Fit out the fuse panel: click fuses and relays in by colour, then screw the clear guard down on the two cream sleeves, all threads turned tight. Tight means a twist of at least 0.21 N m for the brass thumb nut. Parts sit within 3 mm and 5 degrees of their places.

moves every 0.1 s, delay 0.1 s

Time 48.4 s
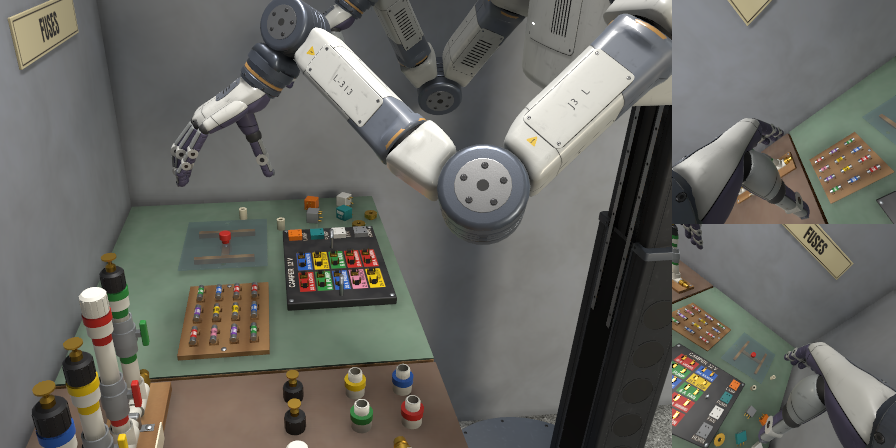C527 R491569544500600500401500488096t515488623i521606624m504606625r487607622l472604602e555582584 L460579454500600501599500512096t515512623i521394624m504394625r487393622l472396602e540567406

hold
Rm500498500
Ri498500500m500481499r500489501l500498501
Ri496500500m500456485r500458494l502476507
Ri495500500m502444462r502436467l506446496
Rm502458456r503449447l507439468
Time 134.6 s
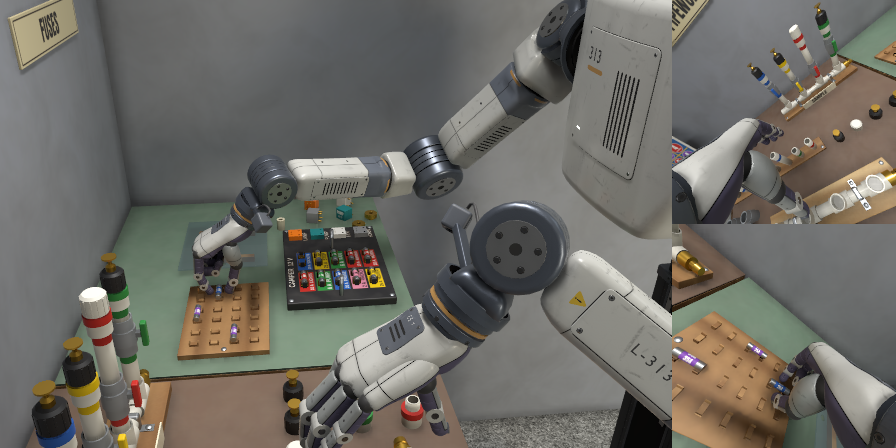C527 R446647482500600500401500489009t515530625i515564625m506544574r490540566l479539560e544605522 L509603355500600500599500512096t515512623i521394624m504394625r487393622l472396602e596589316

R500501500
hold
Rt500506500i500495500
hold
Rt500506500
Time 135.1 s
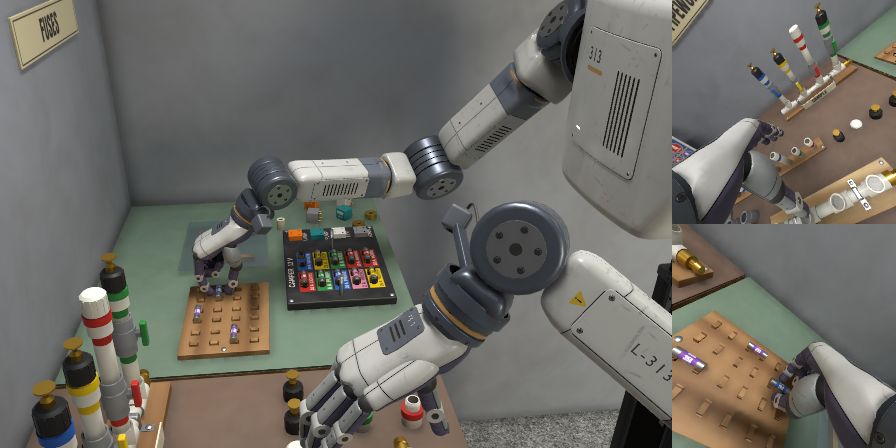C527 R446647482500600500401500489005t515532625i515562625m506544574r490540566l479539560e544606522 L509603355500600500599500512096t515512623i521394624m504394625r487393622l472396602e596589316

Rt500506500i501495500
Rt500506500i501495500
Rt500503499i500498499
Rt501506497i501494497m500500498r500500499l500500499
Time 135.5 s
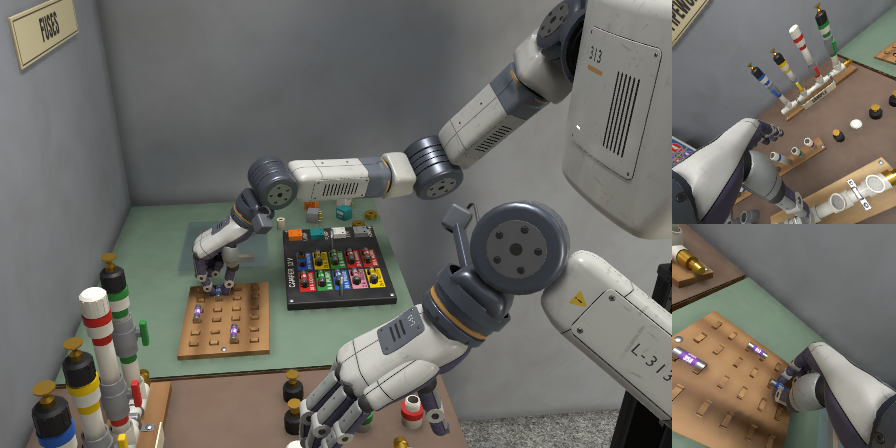C527 R446647482500600500401500489000t515537626i516559626m506544574r490540566l479539560e544606522 L509603355500600500599500512096t515512623i521394624m504394625r487393622l472396602e596589316

Rt501511496i502490496m500500497r500500497l501500497
R500497500t501512496i502489496
R500491500m500500497r500500497l501501497
R505485504m500500497r500500497l501501497
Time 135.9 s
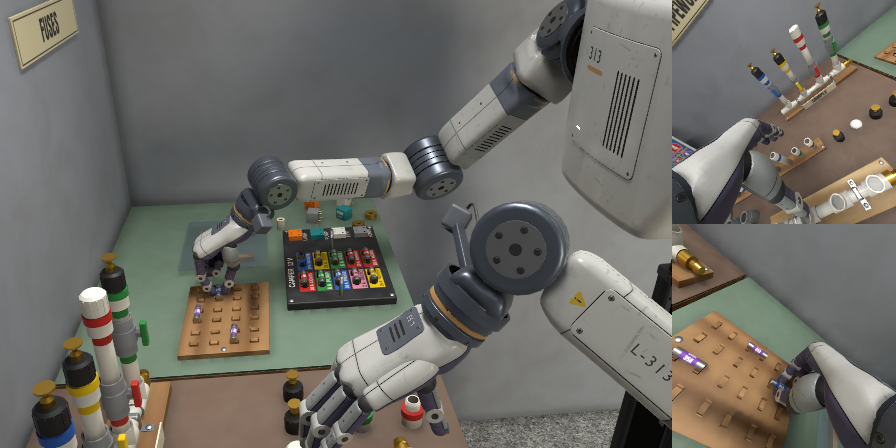C527 R446647482500600500401500489000t515538624i516558625m506544572r490540563l479539557e544606522 L509603355500600500599500512096t515512623i521394624m504394625r487393622l472396602e596589316

R514482511m500500497
R526482520m500500497r500500497l500500498
R537485529e527500538
R544489534m500500497r500501497l500500498e536498543
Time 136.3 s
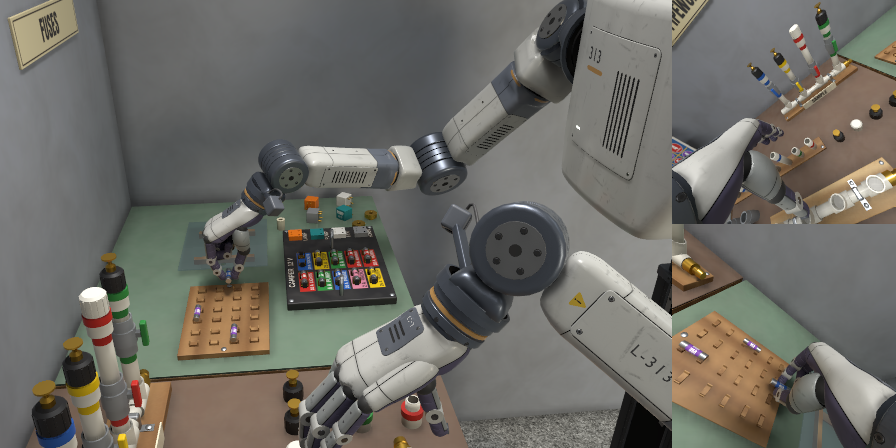C527 R453640486499600500401499489000t515538624i516558625m506544568r490540560l479540554e547605527 L509603355500600500599500512096t515512623i521394624m504394625r487393622l472396602e596589316

R547495536500500499500
R548500536m500500497l500501498
R548505536m500500497r499501498
R543509532
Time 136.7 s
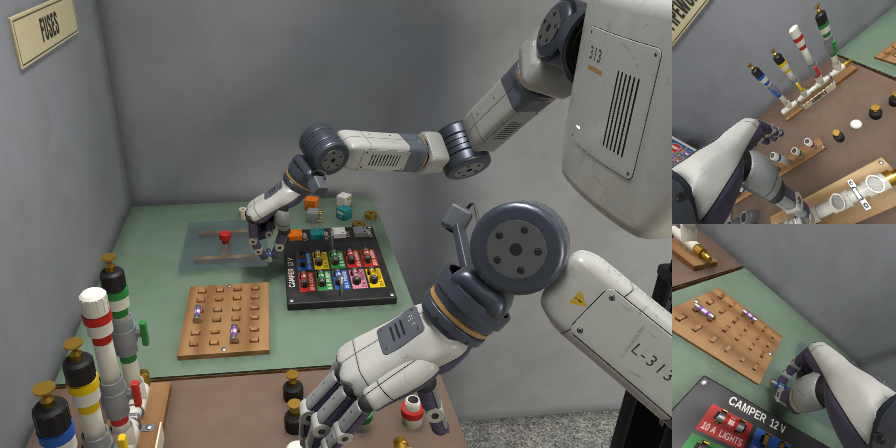C527 R470638500500600500401500489000t515538624i516558625m506544565r490541558l479540552e562604544 L509603355500600500599500512096t515512623i521394624m504394625r487393622l472396602e596589316

R535512527
R523511518t502511496m500501499r500502499l500501499
hold
hold
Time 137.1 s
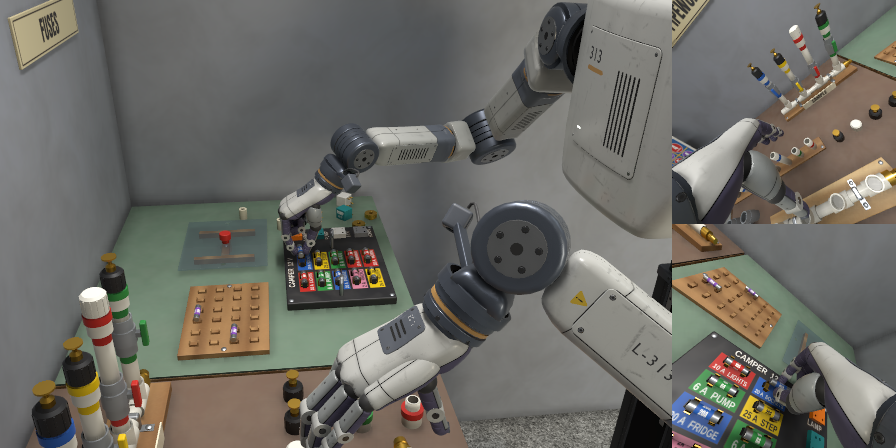C527 R482642509500600500401500489000t515538624i516558625m507545563r490542556l478541551e577601555 L509603355500600500599500512096t515512623i521394624m504394625r487393622l472396602e596589316

hold
R500500500
R501501500
R501504500
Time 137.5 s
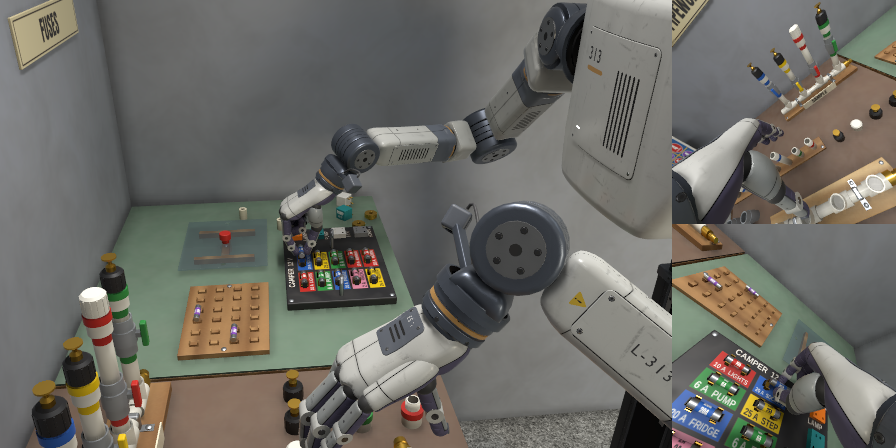C527 R482642509500600500401500489000t516538624i516558625m507545563r490543556l478542551e578601555 L509603355500600500599500512096t515512623i521394624m504394625r487393622l472396602e596589316

R501507500
R501507500
R501505500t501508497i501492497
R500502500t500503499i500497499
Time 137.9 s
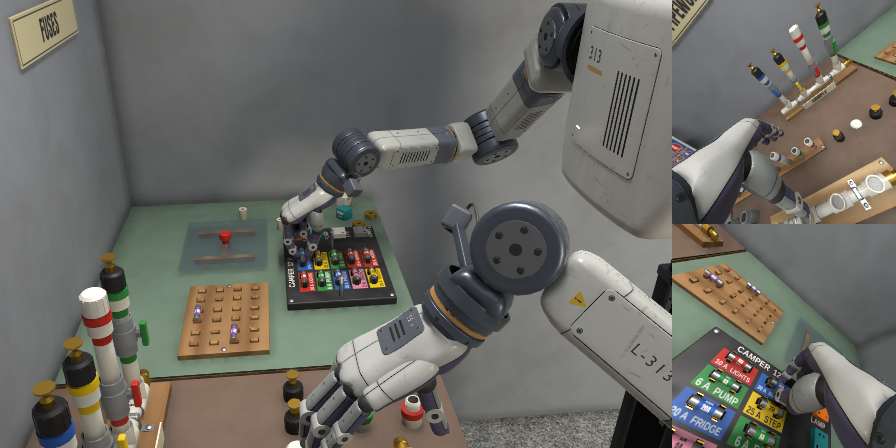C527 R483644510500600500401500489000t516538624i516558625m507545563r490543556l478542551e578601555 L509603355500600500599500512096t515512623i521394624m504394625r487393622l472396602e596589316

Rt500499500i500501500
Rt500496500i500502500
Rt500496500i500503500
Ri500502500
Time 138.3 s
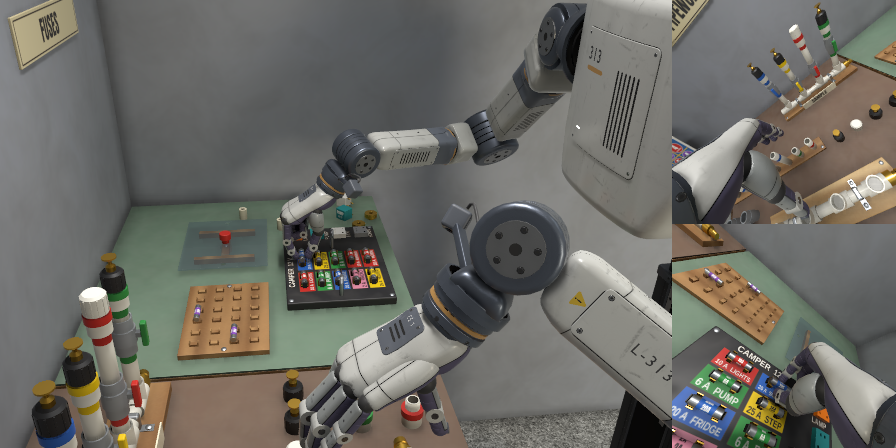C527 R483645510500600500401500489002t515536624i516561625m507545563r490543556l478542551e578601554 L509603355500600500599500512096t515512623i521394624m504394625r487393622l472396602e596589316

R500499500
R499493500t500498500i500499500m500499504r500499504l500499503
R498487501t500504500i500495500m500498512r500497510l501497509
R498488501
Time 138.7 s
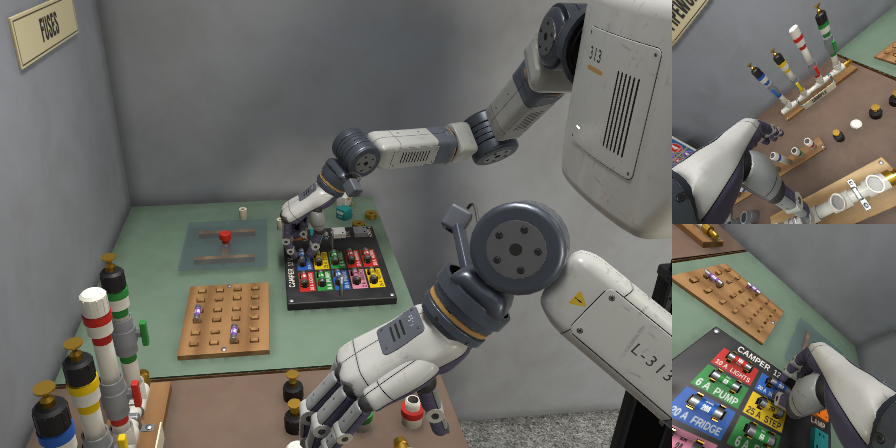C527 R482643510500600500401500489005t515533624i516562625m507544565r490542558l478541552e578601555 L509603355500600500599500512096t515512623i521394624m504394625r487393622l472396602e596589316

Ri500495500
R500499500t500504500i501495500r500500502
Ri501495500
Rt500503500i501495500
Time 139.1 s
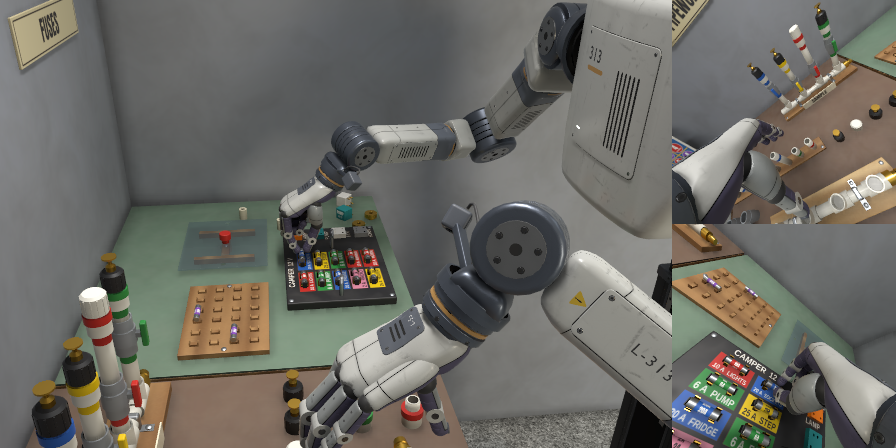C527 R482641510500600500401500489000t515539624i516556626m507543575r490540566l479539559e577600555 L509603355500600500599500512096t515512623i521394624m504394625r487393622l472396602e596589316

R500501500t499504500i500496499
R500505500t500501500i500498499
R500510500t500506498i501493498m500500498r500500499l500500499
R501513500t501504498i501494498m500500497r500500497l500500498
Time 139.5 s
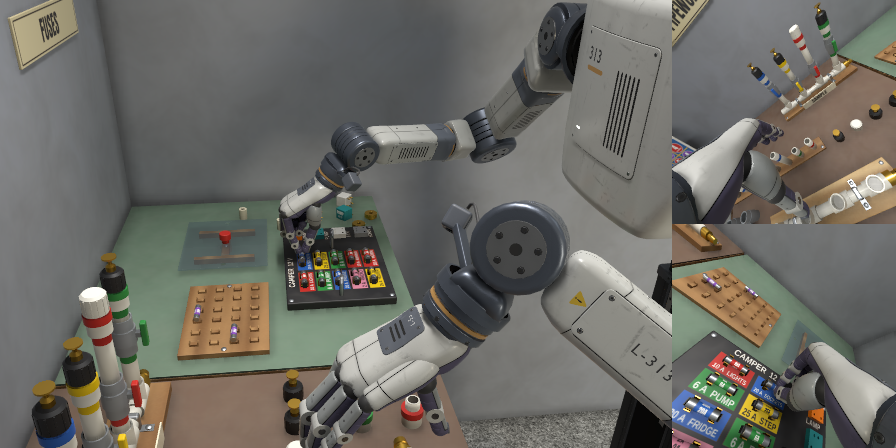C527 R482642510500600500401500489000t515540625i516553625m507543575r490540566l479539559e577600555 L509603355500600500599500512096t515512623i521394624m504394625r487393622l472396602e596589316

R501514500t500506498i501493498m500500497
R502517500t501507498i501493497m500500497r500500497l501500497
R502521500m500500497r500501498l501501498
R502519501m500500497r500501498
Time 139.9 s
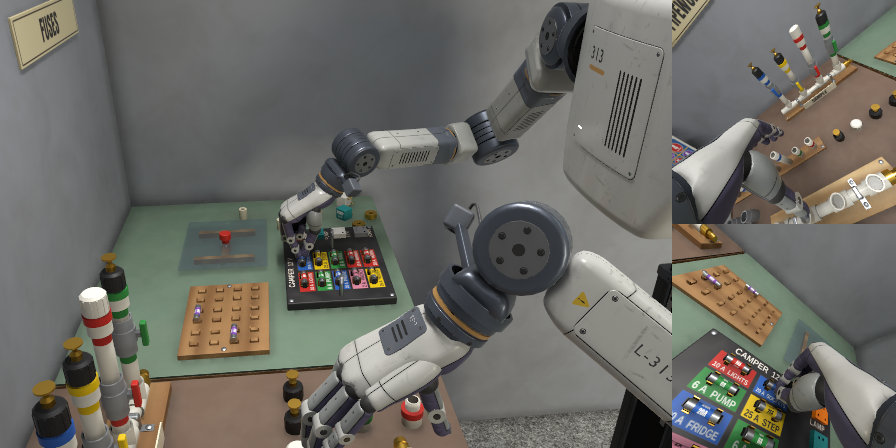C527 R482644510498600500401498489000t515541624i517551625m507543571r490540562l479539557e578601554 L510603355500600500599500512096t515512623i521394624m504394625r487393622l472396602e596589316

R502519501i501493498r500501498l500501499
hold
hold
Rm500501499l500500499
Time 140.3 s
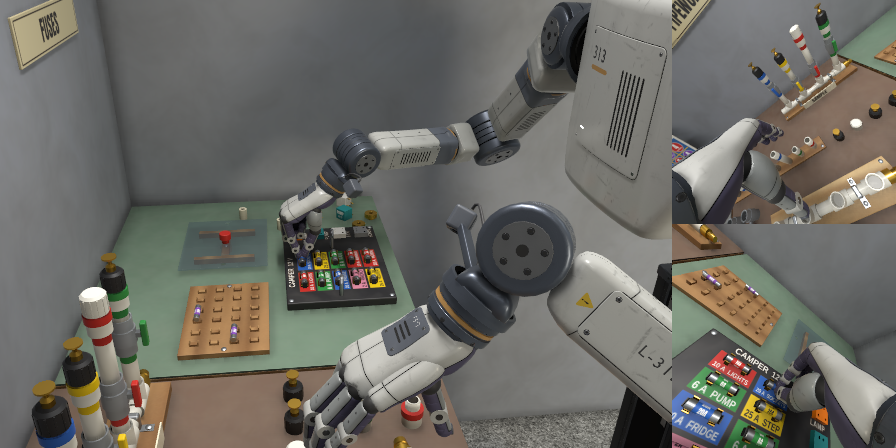C527 R482644510498600500401498489000t515541624i517551625m507543568r490541560l479540555e578601554 L510603354500600500599500512096t515512623i521394624m504394625r487393622l472396602e597589316

R502511501t501504498i501496498
R501497501500500499500t500494500i499507500m500500502r500500502l500500502
R503485508502503500500t500482501i498518501m500500506l500500502
R507475520506510501500t500479501i498521500
R514473536511519500500i499517500m500499503r500500502l500500502
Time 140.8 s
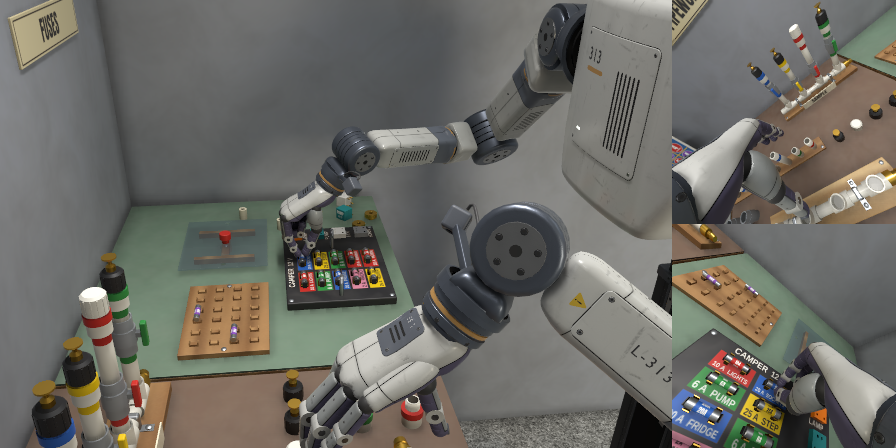C527 R482642510499600500401499490000t515536624i516557626m507544570r490541562l479540556e578601555 L509603355500600500599500512096t515512623i521394624m504394625r487393622l472396602e596589316

R520479550515526499500t500492500m500500502
R521487560517530497500r500500502
R521494565518533495500r500500502l500500501
R521502566518534492500
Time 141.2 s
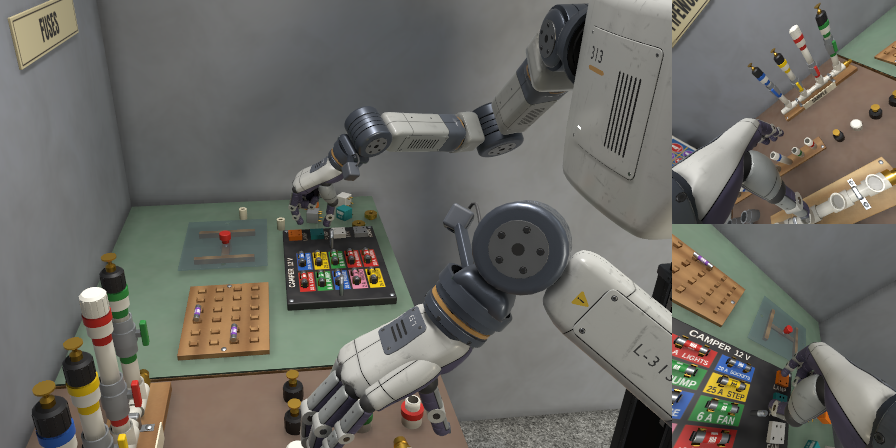C527 R488634528502599517402498519024t515520625i515574626m507543574r490541564l478540558e582598558 L510603355500600500599500512096t515512623i521394624m504394625r487393622l472396602e596589315

R521510565517533490500r500499501e494498501
R518517558514529490500r500499501l501499501
R514523548511524491500
R510521532508516494500
